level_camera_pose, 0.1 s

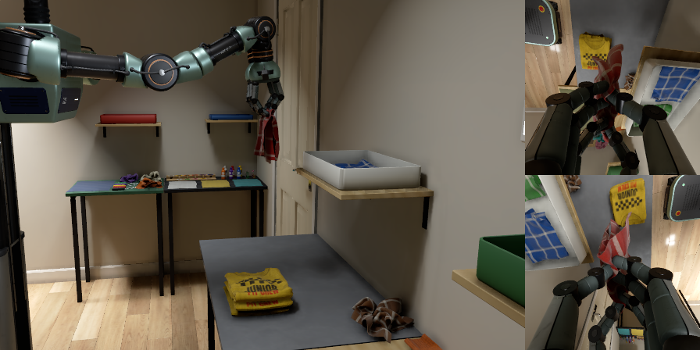R 19 61 1399, 11 98 17, -99 12 -5, 0, tips 0 -7 145, 12 7 145, -12 6 146. L 8 61 1470, 16 98 -12, 96 -12 27, 0, tips 0 1 144, 12 -12 145, -12 -9 147. Base. Camera 1413, 0 18 98, 100 -1 0
R505515600511598517401512495000t500500500i500500500m500500500 L502515617516598488596488527000t500500500i500500500m500500500 B500500500

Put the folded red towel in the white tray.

Rt500524486i500484492m500482491 L502515618516598488596488527000t500478486i500514494m500521490 B504459509
